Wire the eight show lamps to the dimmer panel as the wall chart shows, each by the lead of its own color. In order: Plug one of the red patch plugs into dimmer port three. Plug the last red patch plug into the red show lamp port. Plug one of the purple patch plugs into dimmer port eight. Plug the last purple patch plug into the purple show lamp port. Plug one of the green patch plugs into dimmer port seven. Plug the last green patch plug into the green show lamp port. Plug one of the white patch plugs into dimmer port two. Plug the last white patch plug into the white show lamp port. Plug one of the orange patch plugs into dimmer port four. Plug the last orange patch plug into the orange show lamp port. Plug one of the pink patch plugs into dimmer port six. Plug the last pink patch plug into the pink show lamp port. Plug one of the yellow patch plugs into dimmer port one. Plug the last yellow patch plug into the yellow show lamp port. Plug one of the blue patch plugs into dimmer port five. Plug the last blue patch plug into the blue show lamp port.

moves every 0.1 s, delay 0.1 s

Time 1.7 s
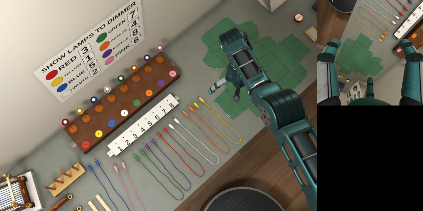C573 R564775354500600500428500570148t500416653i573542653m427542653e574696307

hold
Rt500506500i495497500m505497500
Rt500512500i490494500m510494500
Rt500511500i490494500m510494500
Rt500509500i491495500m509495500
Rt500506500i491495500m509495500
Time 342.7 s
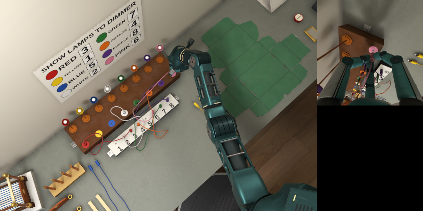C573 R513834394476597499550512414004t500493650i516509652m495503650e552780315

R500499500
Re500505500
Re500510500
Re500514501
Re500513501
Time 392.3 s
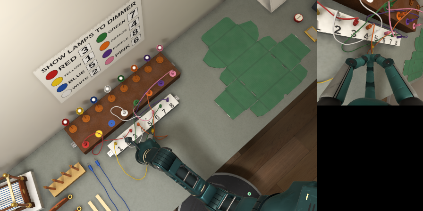C573 R490834317506582557591472531000t500493655i505503654m494504655e553808254

R500475504
R499473499
R499472496
R499475496
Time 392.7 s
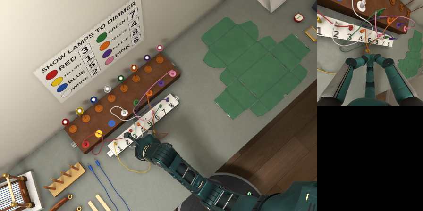C573 R490824318506582557591472530000t500493655i505503654m494504655e549806258

R499484498
hold
hold
hold
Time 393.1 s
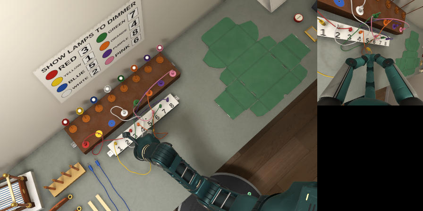C573 R490818317507582557591472530000t500493655i505503654m494504655e546805260

hold
hold
hold
hold
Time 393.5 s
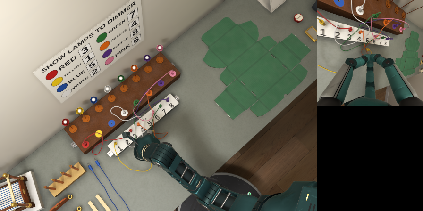C573 R490818317507582557591472530000t500493655i505503654m494504655e546805260

hold
hold
R496502491500494500500
R492504482500489500500
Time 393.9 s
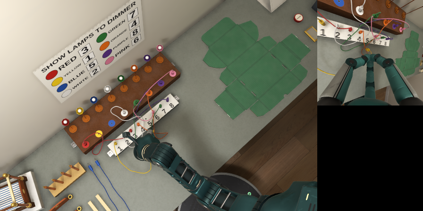C573 R490818317506582557591472531000t500493655i505503654m494504655e546805260

R490506477500486500500
R490506477500485500500
R490506478500485500500
R491507479500486500500
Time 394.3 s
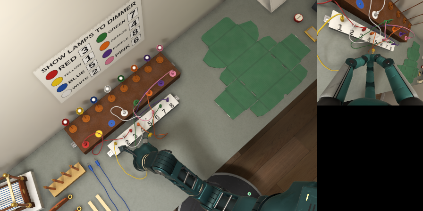C573 R485820308495582557583471548000t500493655i505503654m494504655e548807256

R492510484501487501500
R494514489503487501500
R495515493504487501500
R495516493504488502500
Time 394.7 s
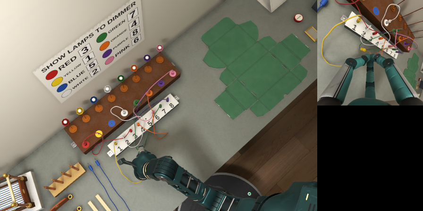C573 R482825302483580558572470562000t500493655i505503654m494504655e552808252

R495516493503488502500
R495516492503489501500
R499515492502493501500
R502516491501497501500
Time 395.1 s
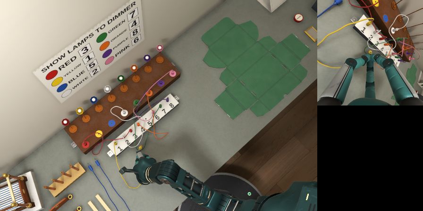C573 R479831299473577558562468572000t500493655i505503654m494504655e558809249

R505516491
R505516490
R505515490
R505514489
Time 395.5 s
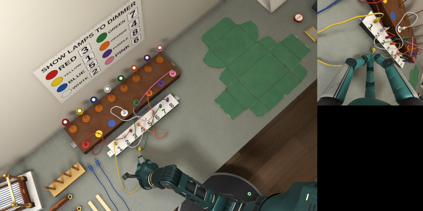C573 R481838295471576558561468572000t500493655i505503654m494504655e563810246

R506513489
R506514489
R506513489
R506513489
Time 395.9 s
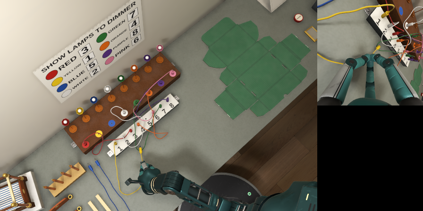C573 R483844290471576558562468572000t500493655i505503654m494504655e568811243

R506513488
R507514487
R508514487
R508513487t500519490i480488486
